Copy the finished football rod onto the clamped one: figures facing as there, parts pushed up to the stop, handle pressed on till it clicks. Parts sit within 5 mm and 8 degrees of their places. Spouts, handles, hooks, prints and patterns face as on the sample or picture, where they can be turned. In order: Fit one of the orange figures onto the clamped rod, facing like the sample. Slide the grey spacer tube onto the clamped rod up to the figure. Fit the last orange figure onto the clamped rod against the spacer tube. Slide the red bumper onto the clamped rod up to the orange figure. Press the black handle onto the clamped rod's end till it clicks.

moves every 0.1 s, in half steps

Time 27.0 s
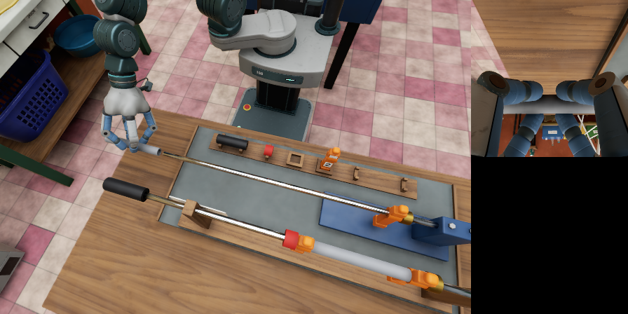C565 R418638328484582445550459424028t500476655i523500656m500523656r477500656e466546411

Ri461498471m500460470r540498470
R502500498i461498471r540498470
R509500496i461498471r540498470
R517500495i461498472r540498471
R522500494i461498472r540498471
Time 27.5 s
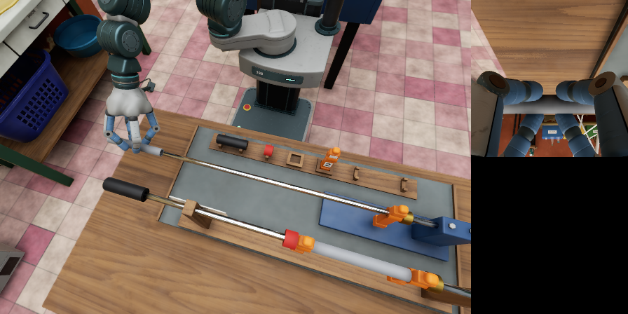C565 R421638327484582445550459424028t500476655i523500656m500523656r477500656e467546411

R522500494i461498472r540498471
R526498491i461498472r540498471
R535498489i461498472r540498471
R558500483i461498472r540498471
R582500476i461498472r540498470
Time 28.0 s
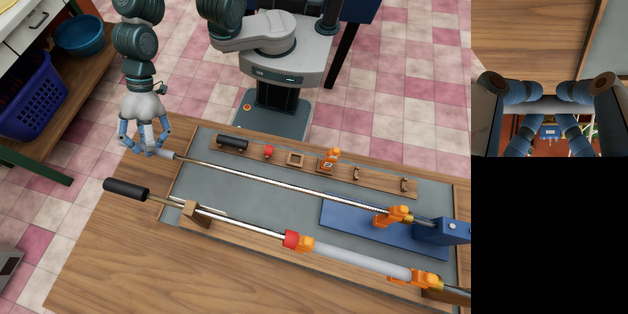C565 R432638324484582445550459424028t500476655i523500656m500523656r477500656e472545411

R600500471i461498472r540498470
R606500470i461498472r540498470e535494497
R606500468i461498472r540498470
R608500471i461498472r540498471
R609500467i461498472r540498471
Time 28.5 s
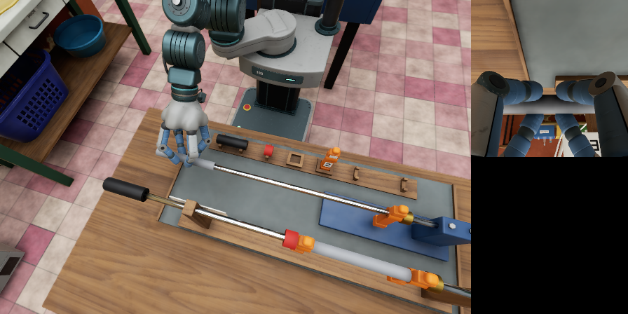C565 R460638315483582445550459424028t500476655i523500656m500523656r477500656e481543409

R608500469i461498472r540498471
R608500469i461498472r540498471
R608500469i461498472r540498471
R608500469i461498472r540498471
R606500468i461498472r540498471
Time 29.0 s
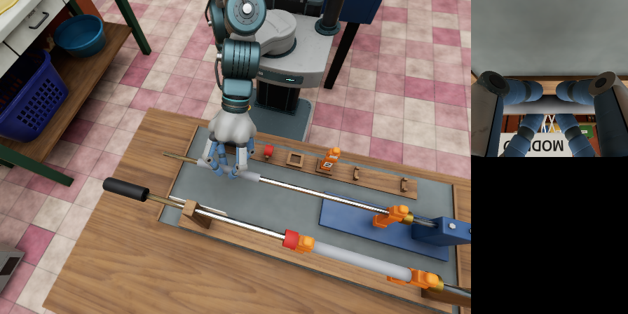C565 R488638307483582445550459424028t500476655i523500656m500523656r477500656e490543401

R608500469t500524488i461498472r540498471
R608500469i461497472r540498470
R606500468i461497472r540497470
R606500468i461497472r540497470
R608500469i461497472r540497470
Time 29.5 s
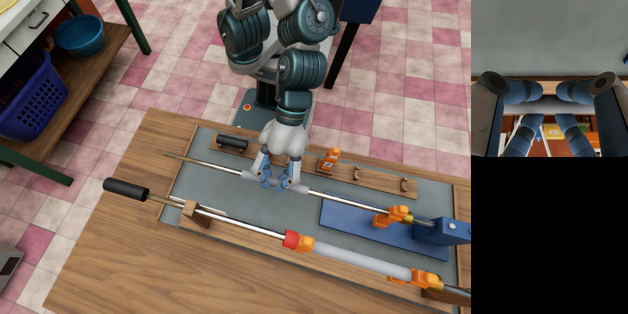C565 R516638298483582445550459424028t500476656i523500656m500523656r477500656e503543388

R608500469i461497472r540497470
R606500468i461497472r540497470
R606500470i461497472r540497470
R604500470i461497472r540497470
R599500473t500524487i461497472r540497470e562522466
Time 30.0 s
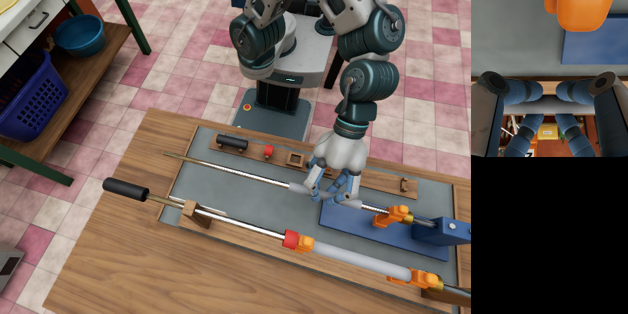C565 R544638289483582445550459424028t500476656i523500656m500523656r477500656e522547376

R578500479i461497472r540497470
R556500485i461497472r540497470
R541498490i461497472r540497470
R530500494i461497472r540497470
R515500497i461497472r540497471
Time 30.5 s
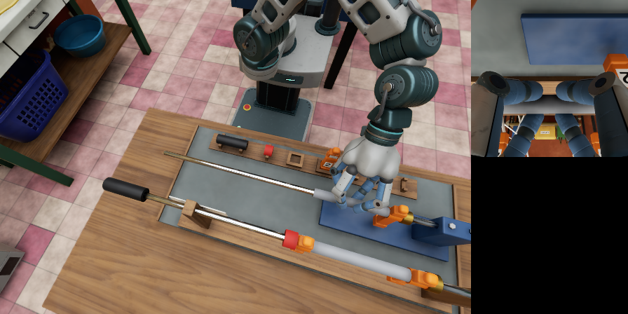C565 R556638286483582445550459423028t500476656i523500656m500523656r477500656e532550370

Ri461497472r540497470
Ri461497472r540497470
Ri461497472r540497470
R506498501i461497472r540497470
Ri461497472r540497470
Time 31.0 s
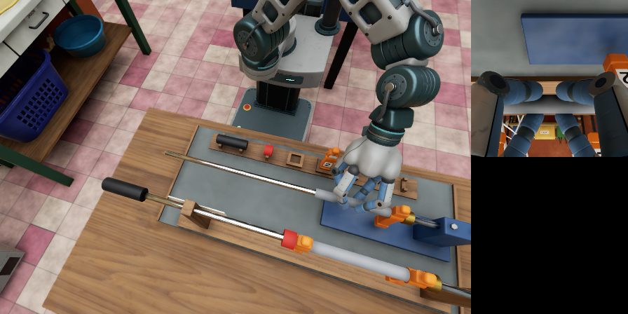C565 R557638286483582445550459424028t500476656i523500656m500523656r477500656e532550370

R502500500i461497472r540497470
Ri461497472r540497470
Ri461497472r540497470
Ri461497472r540497470
Ri461497472r540497470
Rt500518491i469497480m500468479r532497479
R496500501t500506498i489499495m500488495r512499495
R493500503t500499500i501500500m500501500r499500500
R494502501t500497500i503500500m500503500r497500500
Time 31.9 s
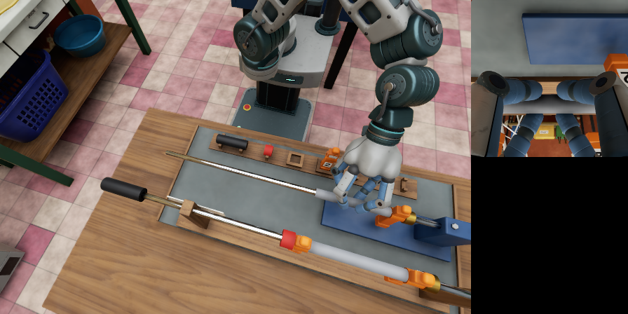C565 R557638286484582445550459424031t500475656i525500656m500525657r475500657e532550371

R496502499t500495500i504500500m500504500r496500500
Rt500485501i515500501m500515500r485500500
Rt500482501i517500500m500518500r482500500
Rt500489501i513500500m500513500r487500500
Rt500497500i505500500m500505500r495500500
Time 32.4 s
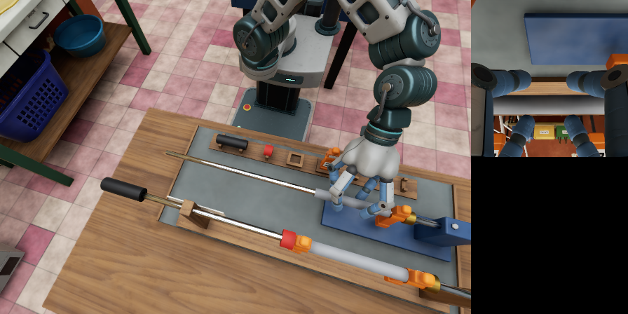C565 R556639286484582445550459424065t500457657i541500657m500542657r459500657e532550370

Rt500502500i500500501m500499500
Rt500506500i495500500m500494500r505500500
Ri495500500m500495500
hold
hold
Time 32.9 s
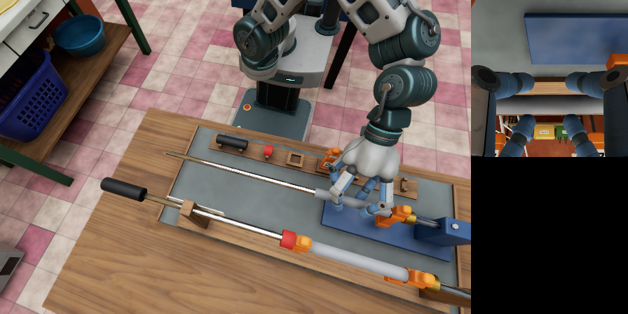C565 R556638286484582445550459424055t500463657i537500657m500537657r463500657e532550370

hold
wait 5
R502488509t500496500i504500500m500504500r496500500
R504474519500500498500
R508460532505508493500
R506454540511520484500
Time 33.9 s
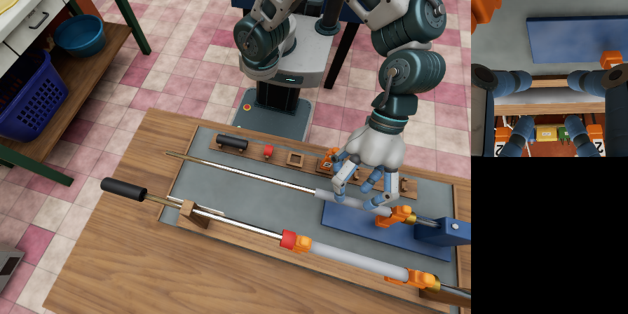C565 R557632291485584448546459421062t500460657i541500657m500541657r459500657e530548374

R506466540517536475500
R501482535525548468500
R498494528529556465500
R497498526529558467500
R496498528530560471500
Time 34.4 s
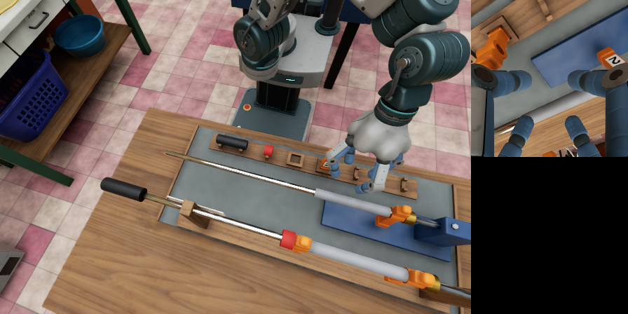C565 R558629300492596473494472404062t500459657i541500657m500541657r459500657e525547374

R498498528533560476500
R499498526535560480500
R499500526534560482500
R499500526535562487500
R497500526536562491500
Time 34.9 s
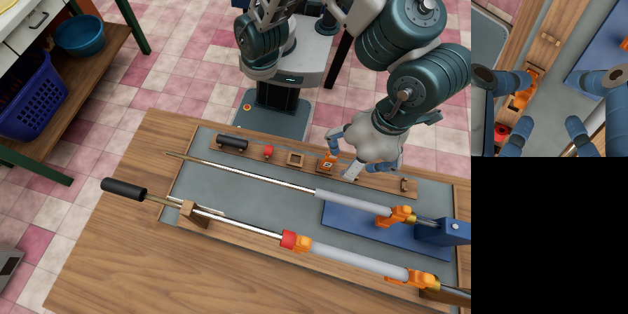C565 R559629309501600505441504419063t500459657i541500657m500541657r459500657e523549368

R497502526538560495500
R495502525539558498500
R496500522533548500500
R497502516526536503500
R497502514518522502500
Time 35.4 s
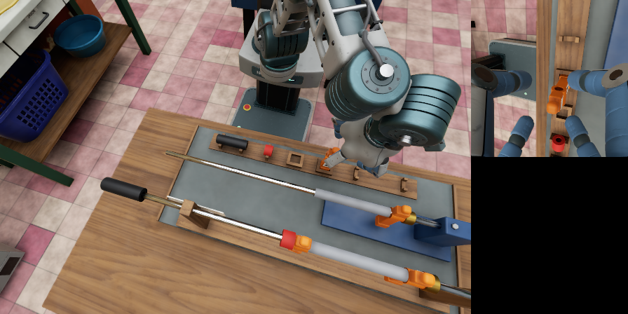C565 R559628314509595529414522454063t500459657i541500657m500541657r459500657e528552355

hold
R497502504502502500500
hold
hold
hold
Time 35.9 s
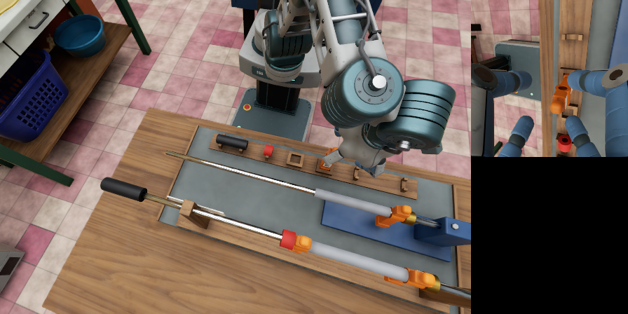C565 R558628315509595531413523457063t500459657i541500657m500541657r459500657e530553354

R500510500
R500520500
R500534500
R500544498500502500500
R500548500
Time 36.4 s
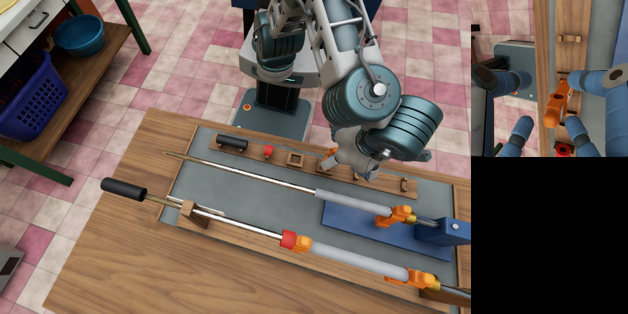C565 R558637315509594531412523458063t500459657i541500657m500541657r459500657e527553354

R500548500500500500500e487510491
R498538500e489510492
R498526500
R500512500
hold
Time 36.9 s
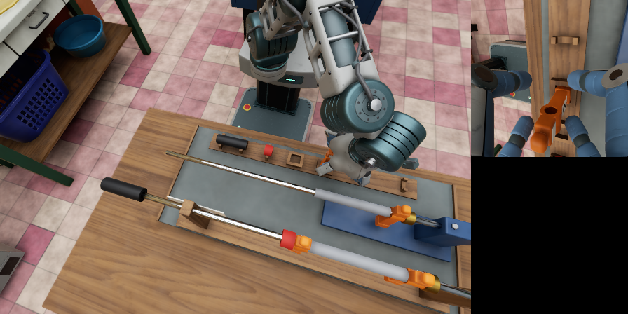C565 R558644315509594532412523457063t500459657i541500657m500541657r459500657e525555353

hold
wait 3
Rm500493502r507500502
hold
Rm500492502r507500502
Rm500490500r510500500
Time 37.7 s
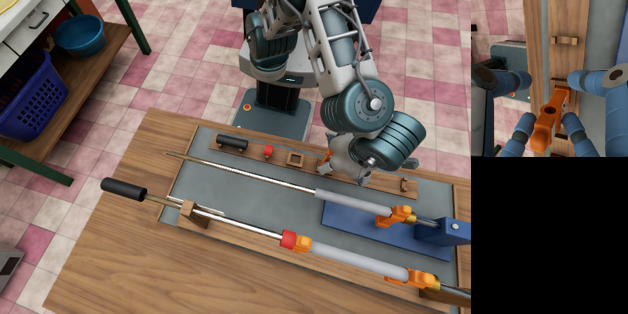C565 R558644315509594531412523457056t500459657i541500657m500535659r465500659e525555353

Rm500488498r511500499
Rm500489498r511500498
Rm500489498r512500498
Rm500487497r513500497
Rm500485495
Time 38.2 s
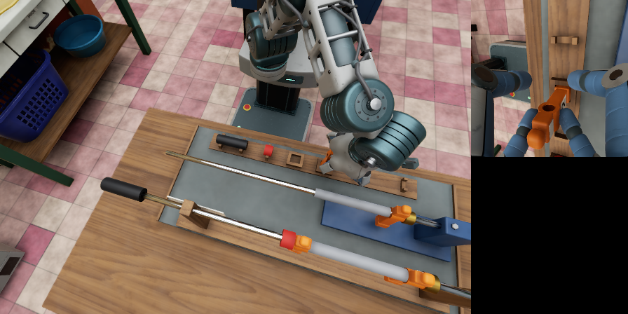C565 R558644315509594531412523457049t500459657i541500657m500527660r472500660e525555353

Rm500483493
Rm500483493
Rm500483493
R500498500
R500486500
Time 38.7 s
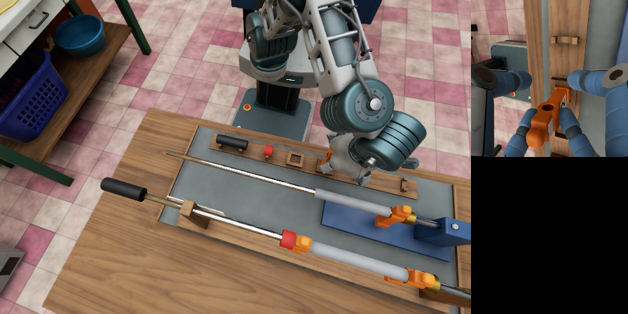C565 R558644315509594532412523457048t500459657i541500657m500526659r471500660e525555353

R500472500
R489460502498494498500
R475456505495484495500
R447470510489466492500
R422488515486448489500
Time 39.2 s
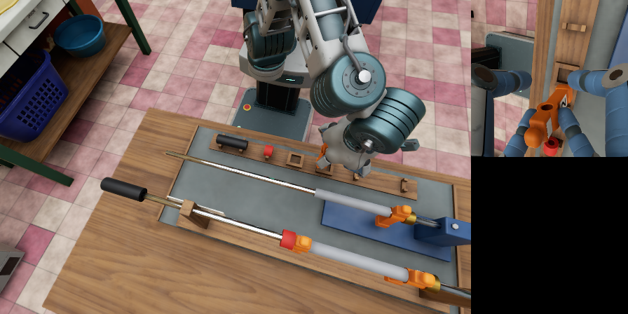C565 R551635316508596528423524441047t500459657i541500657m500525659r470500661e521552358

R401498517482436488500
R392500519480428490500
R390500521480424490500
R390498521481424492500
R390498519480424496500
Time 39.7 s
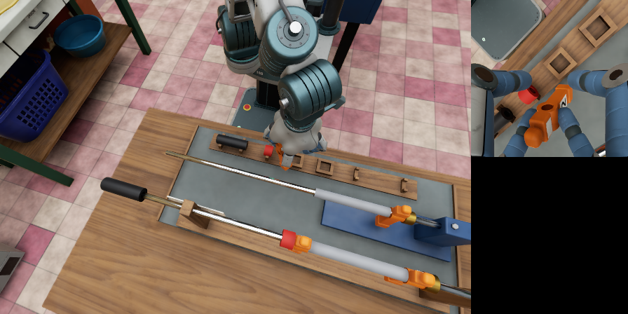C565 R522635321504599514478514404047t500459657i541500657m500525659r470500661e502547376

R390498521482422498500
R390500521484422501500
R388500518483422503500
R390500519485422505500
R390500521486422507500
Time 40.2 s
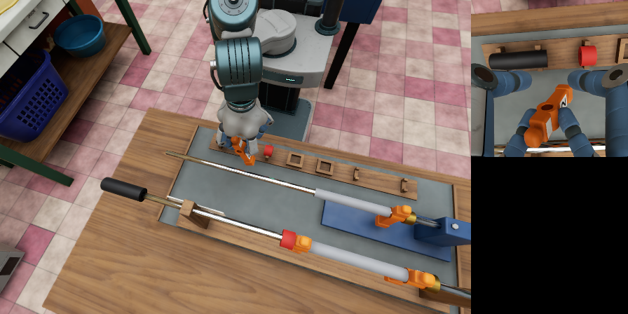C565 R492635327498600499547500411047t500459657i541500657m500525659r470500661e489544393

R390500519486422509500
R390500519487424512500
R390500519487424516500
R390500519488424518500
R390498521490424518500
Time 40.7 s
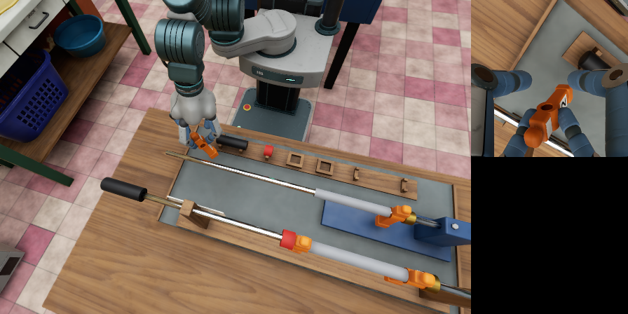C565 R463636332492598484593501462047t500459657i541500657m500525659r470500661e481543407

R390500521490424520500
R391502515491424523500
R396502508491428525500
R414506483493436525500
R434508462493446523500
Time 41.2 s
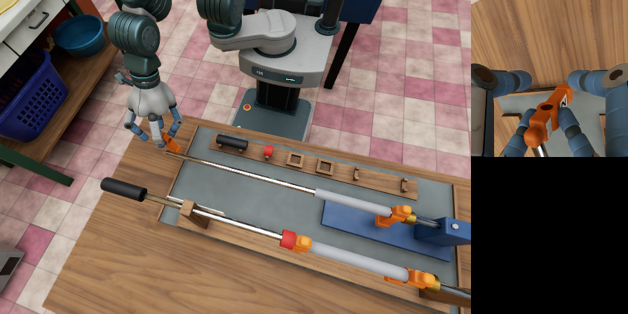C565 R436636332487595470595520524047t500459657i541500657m500525659r470500661e474544411

R462510456497462516500e475516473
R483506464498478510500
R496502481
R502500490498498502500
hold
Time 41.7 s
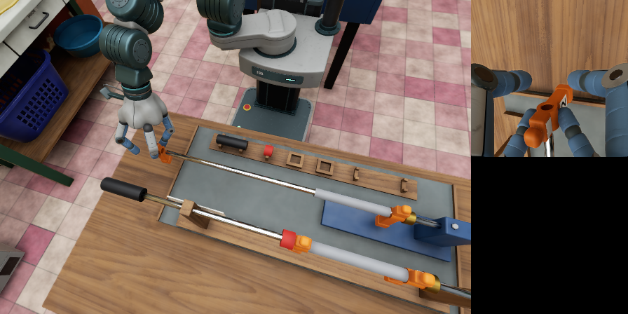C565 R432638326486593467589526537047t500459657i541500657m500525659r470500661e470547406

hold
R508498500495506503500
R516498499491514504500
R521498498493512503500
R522498494
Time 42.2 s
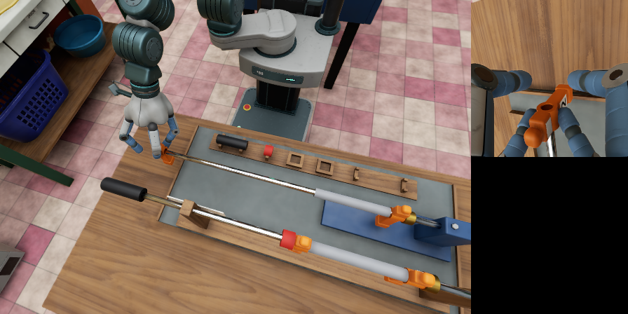C565 R436637325482592464591530530047t500459657i541500657m500525659r470500661e473546408

R526500491
R533500490500500500500
R547500487
R565500482
R574500478500498500500
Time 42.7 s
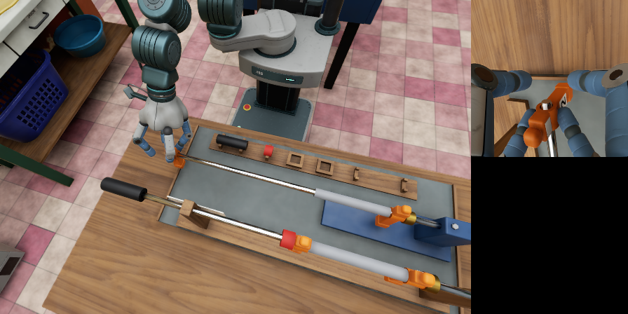C565 R446637322481591464591530529046t500459657i541500657m500524659r470500661e476545407

R576498477
R576498477
R576500477
R576500478m500496497
R576498478m500495496
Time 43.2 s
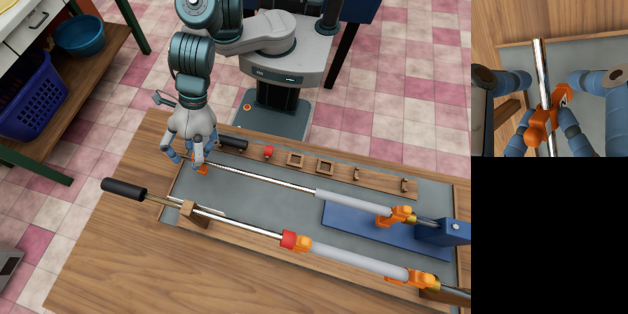C565 R464637316481591464591531529047t500459657i541500657m500525659r470500661e482544404

R576498478m500494496
R576500478m500490495
R576498478m500486494
R576498478m500484494
R576498478
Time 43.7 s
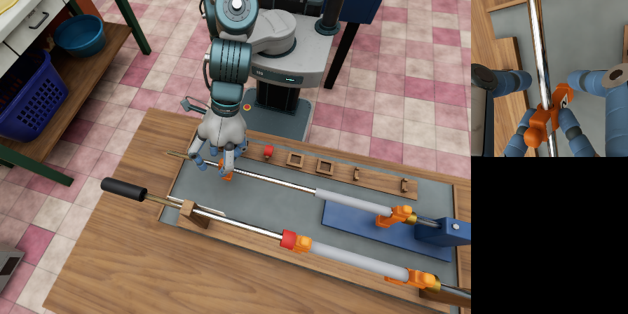C565 R481637311481591464591530529047t500459657i541500657m500525658r471500660e487544398

R576498478
R576500478
R576498477
R576498477
R576498478
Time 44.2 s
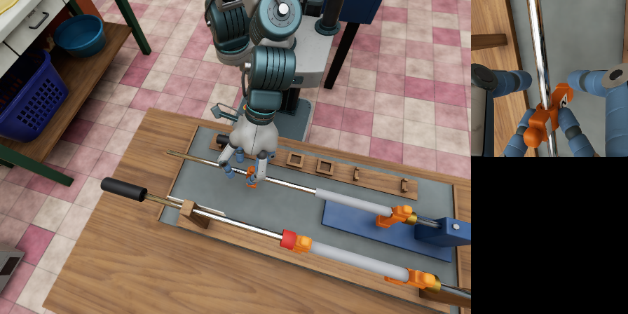C565 R498637306481591464591530529046t500459657i541500657m500525658r471500661e494545391

R576498478
R576500478
R576500478
R576498478
R576498478e536516473
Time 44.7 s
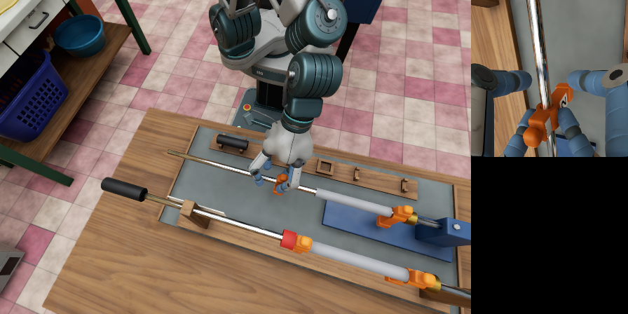C565 R516637300481591465591530529046t500459657i541500657m500525658r470500661e503547383

R574498478
R567498481
R563500482
R549498487
R535498491
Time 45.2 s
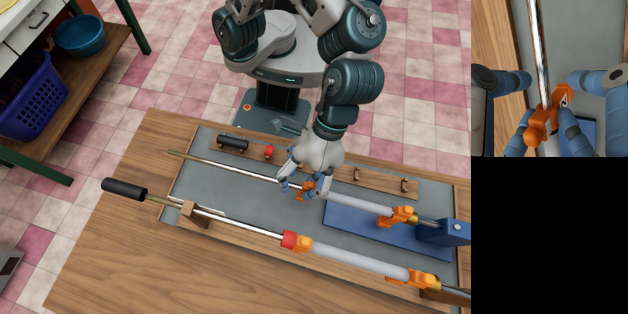C565 R530637296481591464591530529046t500459657i541500657m500525658r470500661e512550377

R522500494
hold
hold
hold
hold
R509498498
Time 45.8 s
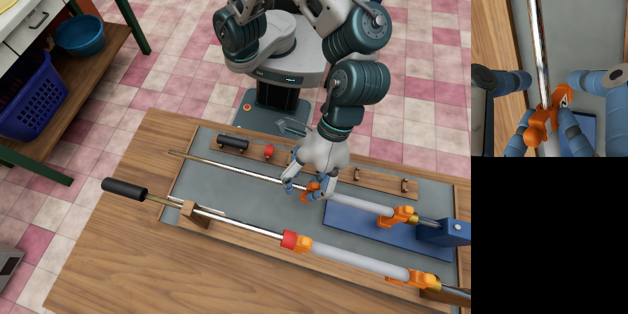C565 R531637295481591464591530529046t500459657i541500657m500525658r470500661e513550376

R513498496
hold
hold
R504500501m500498499r510500497
R500500502m500499500r503500499
Rt500499500i501500500m500501500r499500500
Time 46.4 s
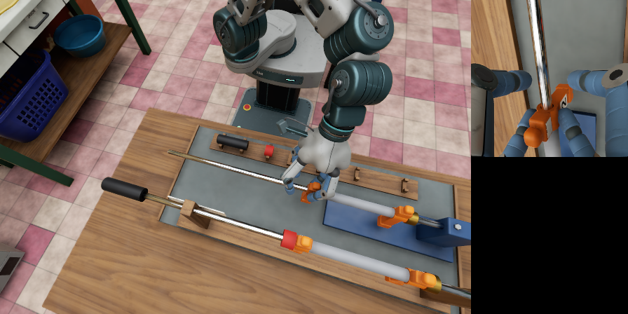C565 R532637295481591464591530529048t500459657i541500657m500527659r470500661e514550376

Rt500496500i504500500m500502500r497500500
Rt500498500i502500500m500502499r497500499
Rt500502500i498500500r498500499
Rt500505500i495500500m500510500r492500500
Rt500504500m500510501r487500501
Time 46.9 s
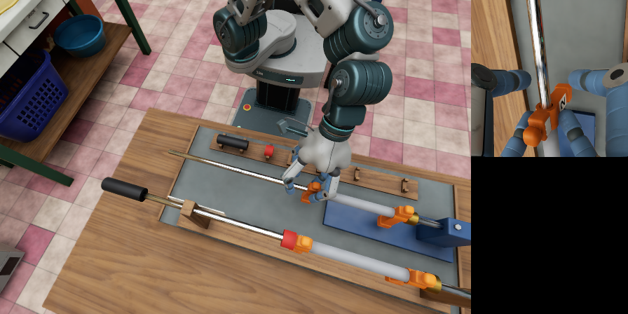C565 R532637295481591464591530530051t500460657i541500657m500530658r465500660e514550376

Rr493500500
Rm500505499r498500498
Rm500504499
Rr501500498
Rm500502499r500500498
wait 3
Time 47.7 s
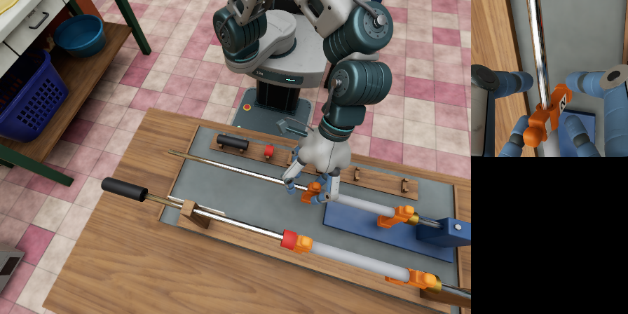C565 R532637295481591464591530530060t500461657i539500657m500541658r459500658e514550376

R500486500m500499500r501500500
R498470502500502500500t500503499i495500499m500494499r506500499
R497456505497510495500t500501500i499500500m500498500r503500500
R496452509494524489500t500503499i495500499m500495499r505500499
R490470520491544482500t500499501i502500501m500501501r499500501
